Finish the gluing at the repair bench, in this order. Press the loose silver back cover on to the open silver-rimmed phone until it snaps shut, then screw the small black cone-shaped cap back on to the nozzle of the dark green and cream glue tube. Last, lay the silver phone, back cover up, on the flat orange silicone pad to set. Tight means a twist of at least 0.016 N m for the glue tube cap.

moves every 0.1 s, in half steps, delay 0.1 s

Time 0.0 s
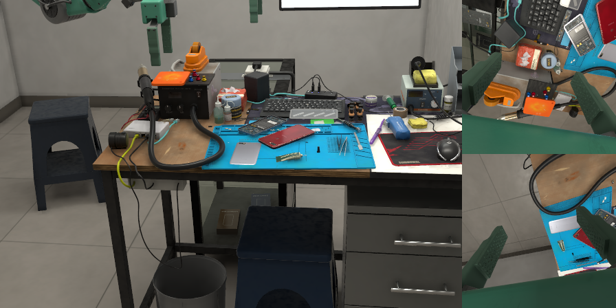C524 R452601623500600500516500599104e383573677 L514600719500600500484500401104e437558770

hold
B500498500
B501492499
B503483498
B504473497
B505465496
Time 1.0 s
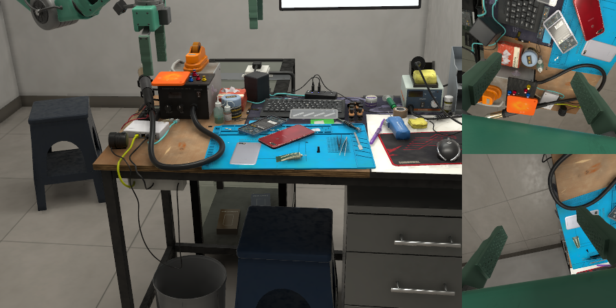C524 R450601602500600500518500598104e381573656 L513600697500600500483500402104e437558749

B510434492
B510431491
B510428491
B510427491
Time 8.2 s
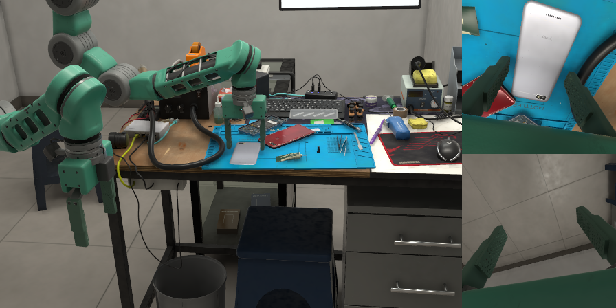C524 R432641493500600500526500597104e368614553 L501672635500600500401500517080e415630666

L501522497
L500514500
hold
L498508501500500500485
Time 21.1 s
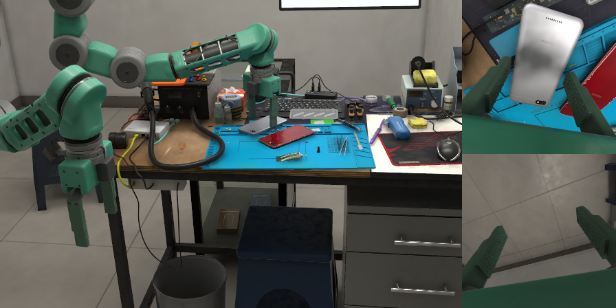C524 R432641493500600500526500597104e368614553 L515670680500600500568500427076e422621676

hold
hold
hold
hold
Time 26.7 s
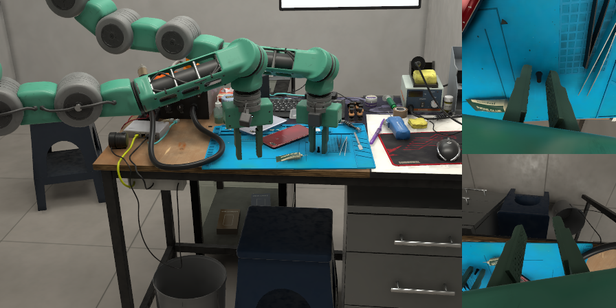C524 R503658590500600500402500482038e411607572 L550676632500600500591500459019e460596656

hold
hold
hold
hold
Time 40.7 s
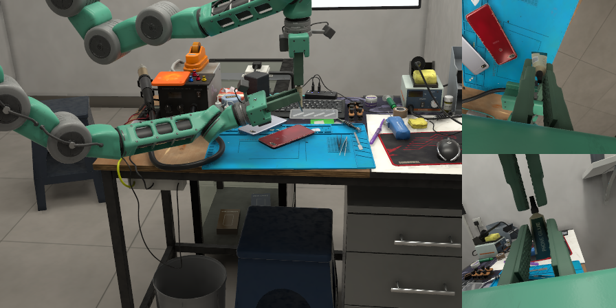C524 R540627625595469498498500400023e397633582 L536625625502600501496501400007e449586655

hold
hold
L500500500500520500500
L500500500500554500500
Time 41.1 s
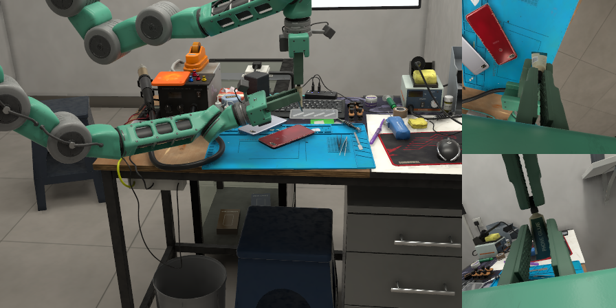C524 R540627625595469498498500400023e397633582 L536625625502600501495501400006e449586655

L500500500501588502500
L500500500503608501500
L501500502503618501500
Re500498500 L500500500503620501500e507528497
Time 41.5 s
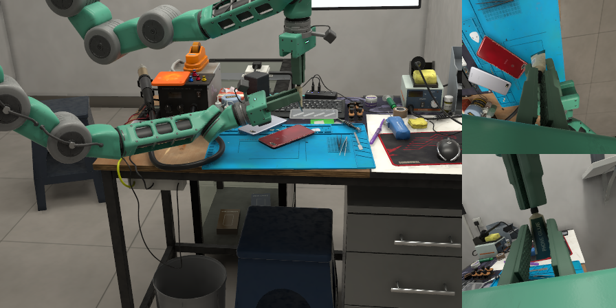C524 R540627625595469498498500400023e397633582 L536625625502600501430502428006e450589654

L499500503503620501500
L500500500503620501500e502514499
L500500500503620501500e500500500
L500500500503620501500e498496501
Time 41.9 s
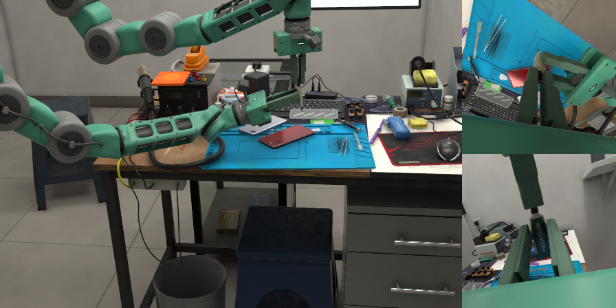C524 R540627625595469498498500400023e397632582 L536625625502600501400502492006e451593654

L501500502503622501500e498498501
L501500502503622501500
L501500502503620501500e502504499
L500500500502620499500e500502500
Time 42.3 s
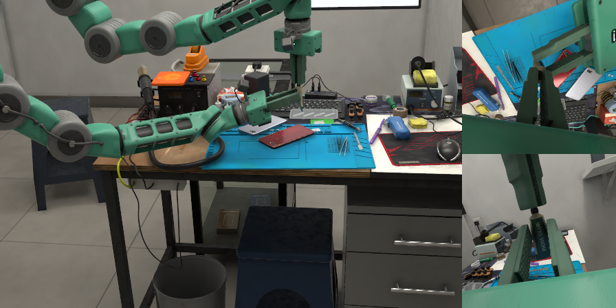C524 R540627625595469498498500400023e398632582 L536626625501600501435500576006e451593654

L500500500502622499500
Re500502500 L500500500503620501500e498500501
L501500502503620501500e502498499
L501498502503622501500e500498500
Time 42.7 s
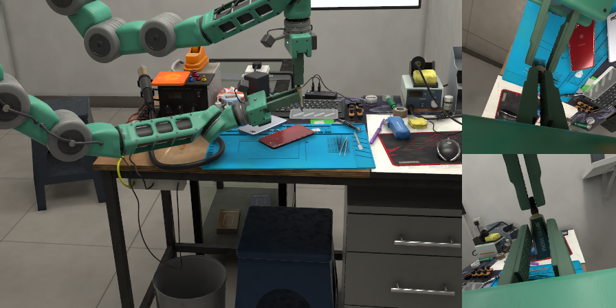C524 R540627625595469498498500400023e398632582 L536626625501600501501499600006e451593654

L501500502502614499500e500502500
L500500500502598499500
L500500500502578499500
L500500500502556499500
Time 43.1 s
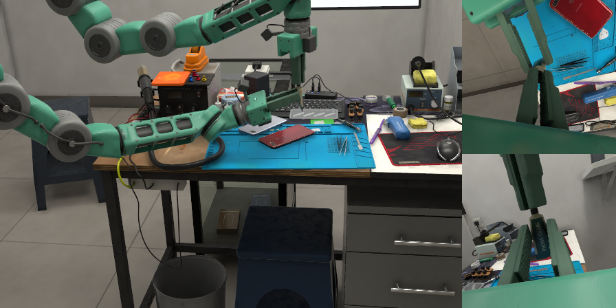C524 R540627625595469498498500400023e398632582 L536626625502600501568498574006e451593654

L500500500500536500500
L500500500
hold
hold
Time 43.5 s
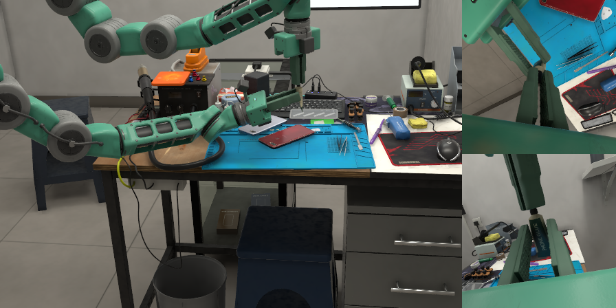C524 R540627624595469498498500400023e397632582 L536626625502600500582498557006e451595654

L500498500500500500514
hold
hold
hold
hold
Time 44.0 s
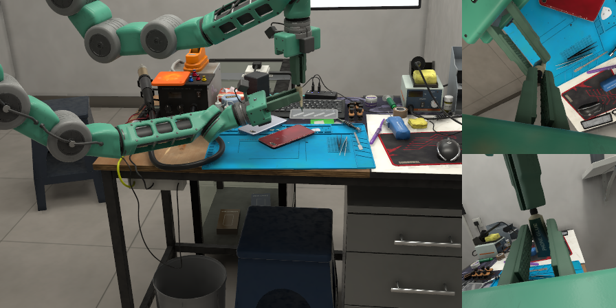C524 R540627625595469498498500400022e398632582 L536625625502600500582498557011e451594654

hold
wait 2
L500490500
L501470502500498500500
L503462521500488500500
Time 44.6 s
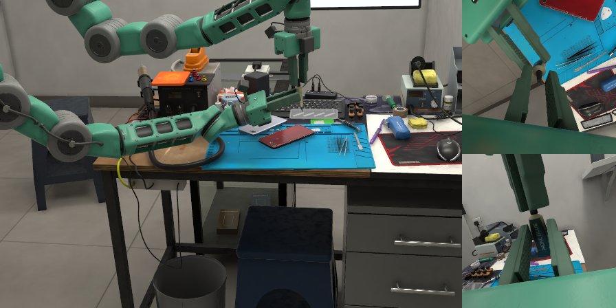C524 R540627625595469498498500400022e397632582 L536625625502600500582498557020e451594654

L504472553501472502500
Re500502500 L505492583499458503500e493482538
Re500504500 L504502601499448503500e488484547
L501514605498440501540
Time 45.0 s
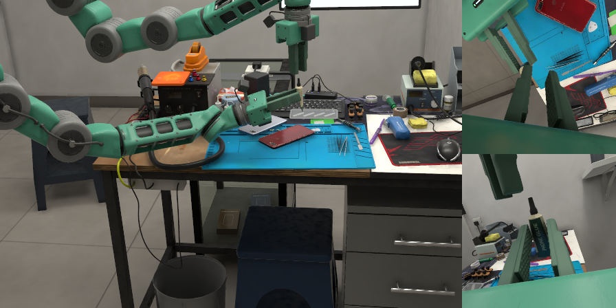C524 R540627624595469498498500400022e397632582 L537620633501600500571499570020e451589658

L495528601500434500540
R501508497500500509500 L483546593500430500540
R501524497501500526500 L471562581501430502540
R501540497501500541500 L462570567499432503540
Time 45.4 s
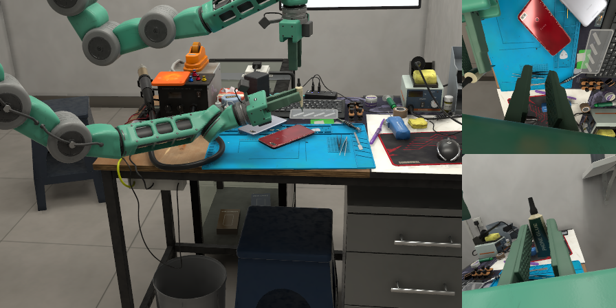C524 R541627624596471498498500400022e397632581 L536625654501600500535500594020e447591667

R499548498501500550500 L462572557500436500540
R501554497500500557500 L465570553500438500540
R498556496501498561500 L463574554500436500540
R497560497500498564500 L460578558500434500536
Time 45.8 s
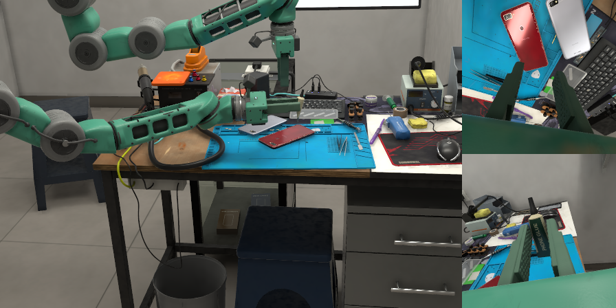C524 R541637624600507498498500400022e394628580 L528640667500600500484500599051e435602673

R492562497501498565500 L459580560500432500500
R489562500501498565500 L461574555500438500500
R489560500501500565500 L469560547500448500500
R488558499499500566500 L478544534500460500500
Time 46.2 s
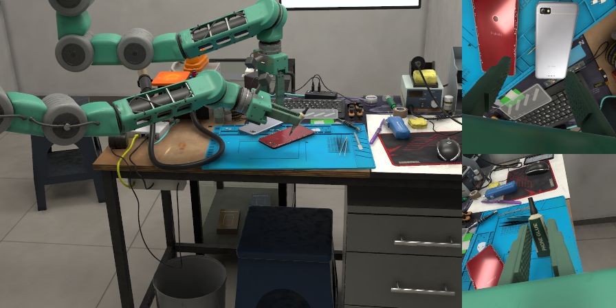C524 R539648623590544499499500400022e398620581 L521654677500600500447501585082e428608676

R486554498499498566500 L490524518
R485552496500498564500
R484550494501500561500 L502500499501500502500
R483548497501500555500e581430518 Le504496500
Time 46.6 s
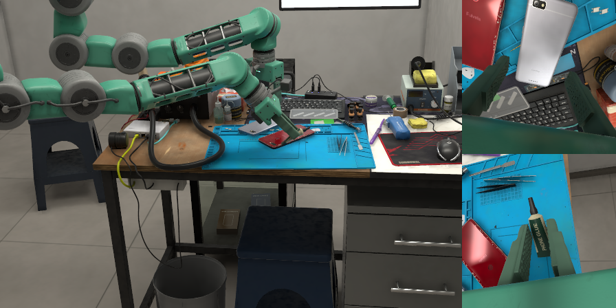C524 R537659623562578500499500400022e411607584 L518660682501600500432501574082e424611677

R484546498501500546500
R487546499500498535500
R491542500500500520500 L497500499
R497536499
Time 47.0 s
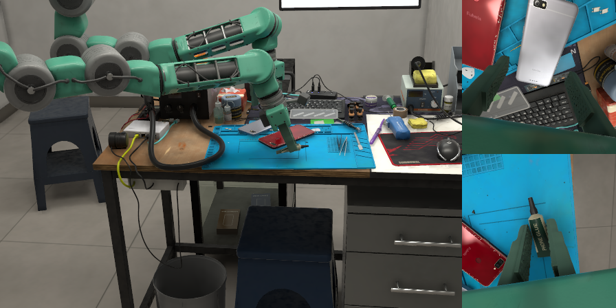C524 R534669622534594500500500400022e425594588 L518660682500600500432500573082e425610677

R499524498501500502500
R500510500
R502502499500500500500
hold
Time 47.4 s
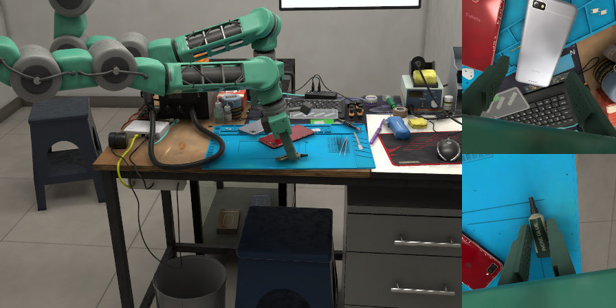C524 R533674622531595500500501400023e428593588 L518660682500600500432500574082e424610677

hold
R500502500500500500520 L496522495
L490542492
L487552491
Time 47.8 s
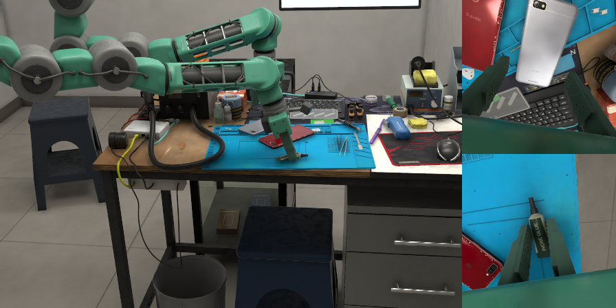C524 R533674622531595500500500400022e428593588 L518661682500600500432500574082e424611677

L492544493
L497538497
L497532499
L500518500
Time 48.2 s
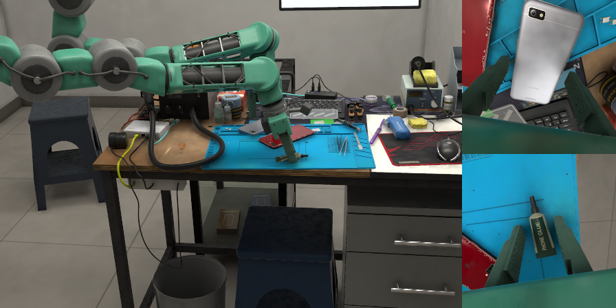C524 R533674622531595500500500400042e428593588 L516671680500600500432500574082e422615676

L500508500
hold
L500500500502500499482
hold
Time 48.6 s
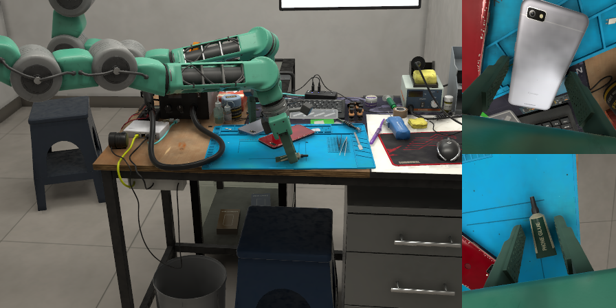C524 R533674622531595500500500400042e428593588 L516673680500600500432500574082e422616676

L500500500500500500500
hold
L500500500
hold
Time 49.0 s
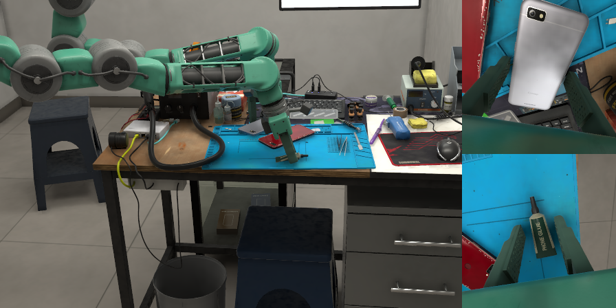C524 R533674622531595500500500400042e428593588 L516673680500600500432500574071e421616676

hold
hold
L500500500500500500492
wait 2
R500496500 L500496500
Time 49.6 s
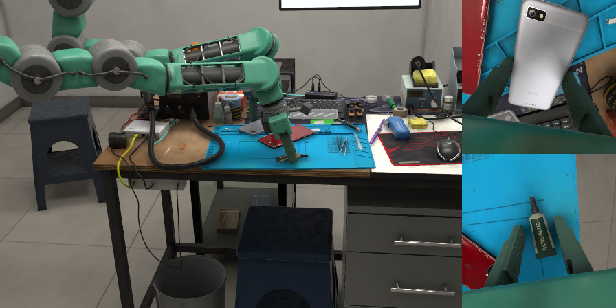C524 R533674622531595500500500400042e428593588 L516673680500600500432500574071e421616676

R500486500e500486500 L500486500e498488501
R500472500e500472500 L500470500e498472501
R502456499e498460501 L502452499e498458501
R502446499e497456499 L502444499e500452500
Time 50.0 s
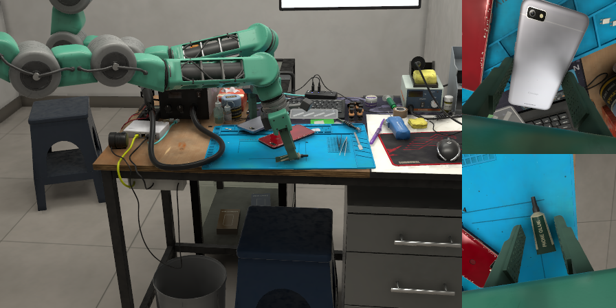C524 R533669622531595500500500400042e428588588 L515668680500600500432500574071e421611676

R500446500e497452499 L502444499e500450500
R500450500e500452500 L500448500e500450500
R500452500e500452500 L500450500e500452500
R500454500e500452500 L500454500e498452501
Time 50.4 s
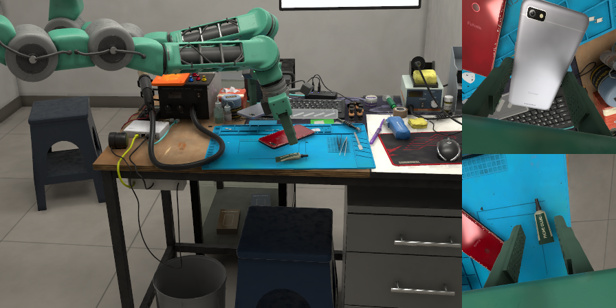C524 R533659622531595500500500400042e428579588 L516657680500600500432500574071e421601676

R500452500e500452500 L500452500e500452500
R500452500e500452500 L500452500e498452501
R501452502e500452500 L501452502e500452500
R500460500e501454502 L501460502e498456501
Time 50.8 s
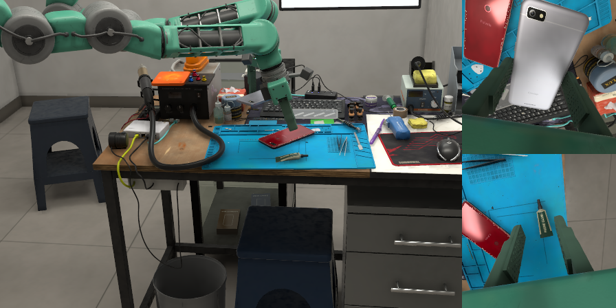C524 R533650622531595500500500400042e428572588 L516649680500600500432500574071e421594676

R500470500e503458501 L500468500e498460501
R500486500e503474501 L500482500e498476501
hold
L500500500
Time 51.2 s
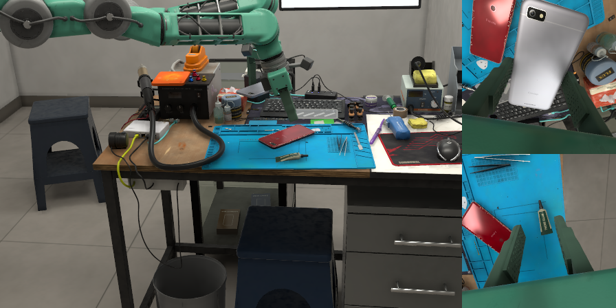C524 R533645622531595500500500400042e428564588 L516644680500600500432500574071e421587676

hold
hold
R502498499
L493490503500498500500
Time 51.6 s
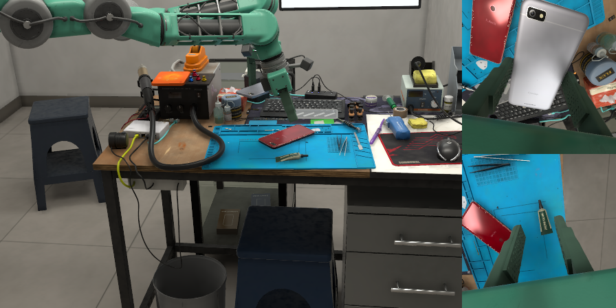C524 R533645622531595500500500400042e428564588 L516644680500600500432500574071e421587676

L477476513500490500500
L455460522499480498500
L432452533500472500500
L415452541500466500500
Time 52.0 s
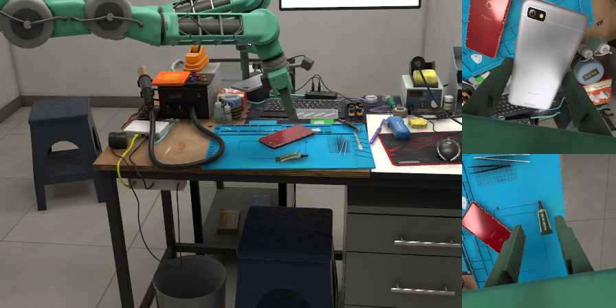C524 R533645622531595500500500400042e428564588 L508637684501600500424501565071e414586677

L405464547499462503500
L400480550499458503500
L395494550499456503500
L395498550501456502500
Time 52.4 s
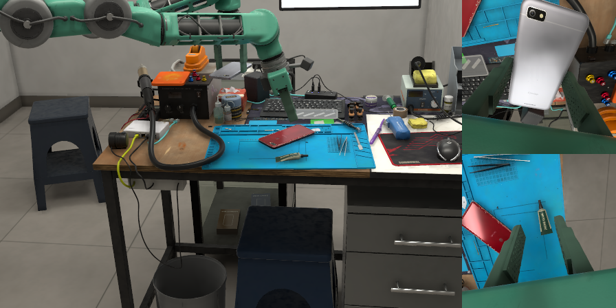C524 R533645622530595500500500400042e428564588 L489632693501600500409501542071e396584676

L397502549501456502500
L405500547501460502500
L419500539498466501500
L444500527498476501500
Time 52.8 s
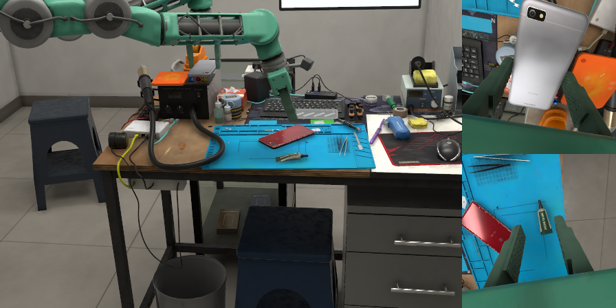C524 R533645622530595500500500400042e428564588 L472632701501600500402501518071e384584673

L471502513
hold
hold
hold
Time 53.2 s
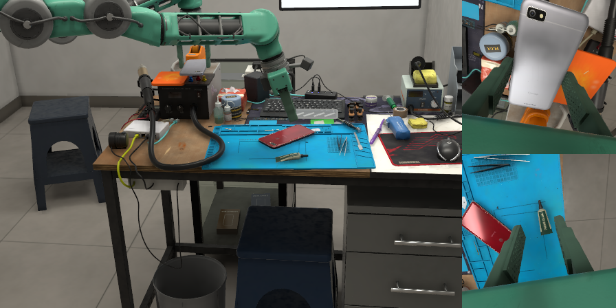C524 R533645622531595500500500400042e428564588 L466633704501600499401501511071e379586671

hold
L479502512
L454508525502502499500
L434512534
L429514537501504502500
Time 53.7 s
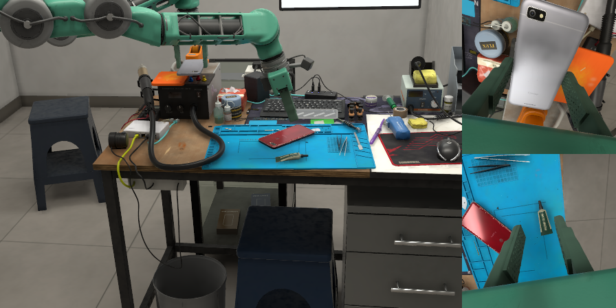C524 R534645622531595500500500400042e428564588 L463633706501600500401501511071e377588669

L435514536
L446516531501504502500
L464520518
L480522509
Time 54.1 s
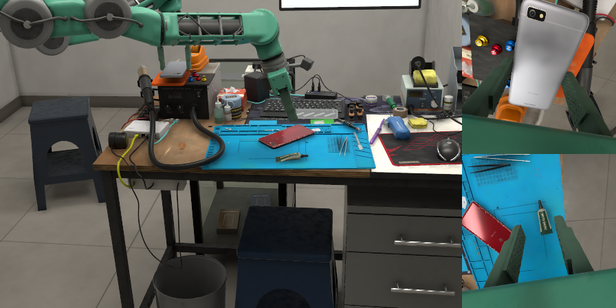C524 R533645622531595500500500400042e428564588 L450636713501600500401501514071e371592663

L493526503
L499524503
L501516502
hold
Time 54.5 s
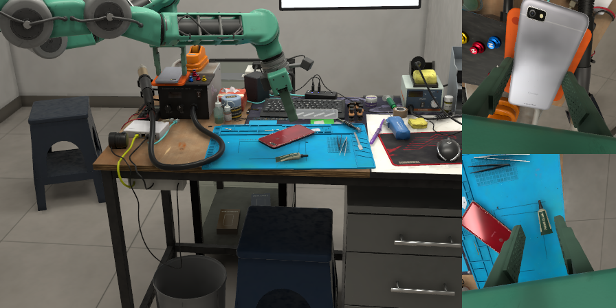C524 R533645622531595500500500400042e428564588 L447642714500600500401500514071e370593661

L500502500
hold
hold
hold
L500500500500500500510
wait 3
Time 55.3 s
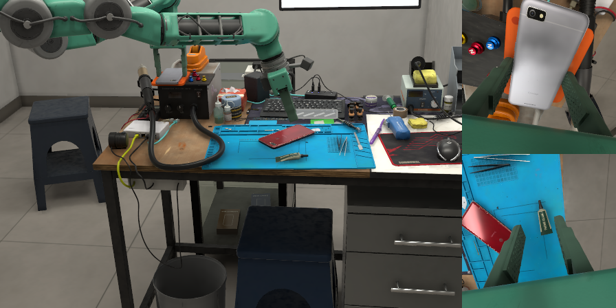C524 R533645622531595500500500400042e428564588 L447642714500600500401500514071e370593661

hold
hold
L500498500e500506500
L500484500e503508503
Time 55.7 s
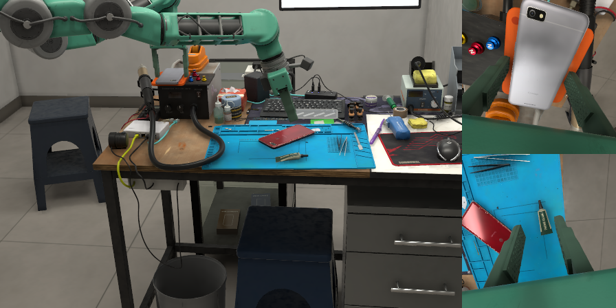C524 R533645622531595500500500400042e428564588 L447642714500600500401500514081e370594661

L500464500
L503446501
L502442499
L500446500
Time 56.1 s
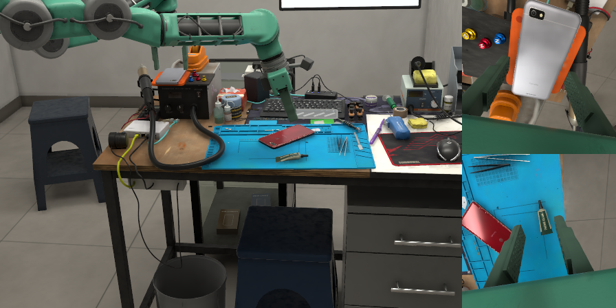C524 R533645622531595500500500400042e428564588 L447634714500600500401500514081e371593662

L500456500
L500474500
hold
hold
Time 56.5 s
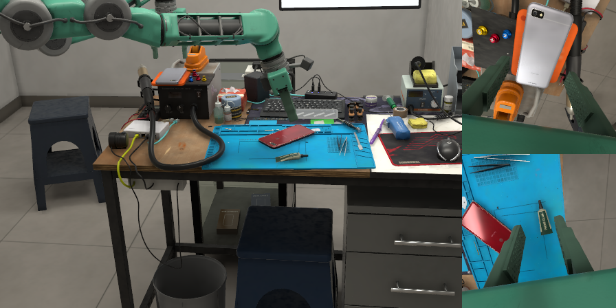C524 R533645622531595500500500400042e428564588 L447627714500600500401500514081e373592663

hold
hold
hold
hold
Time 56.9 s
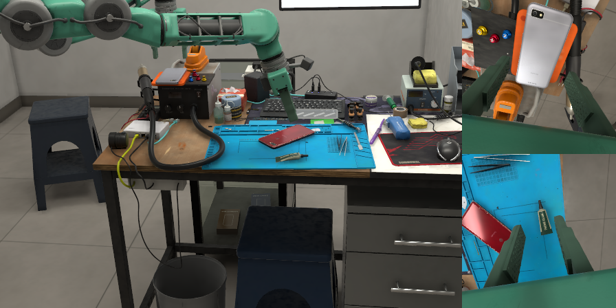C524 R533645622531595500500500400042e428564588 L447627714500600500401500514081e373592663

hold
hold
hold
hold
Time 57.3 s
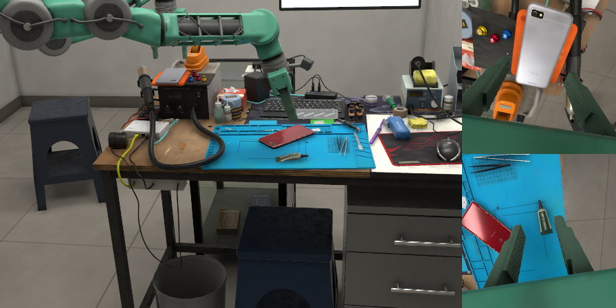C524 R533645622531595500500500400042e428564588 L447627714500600500401500514081e373592663

done
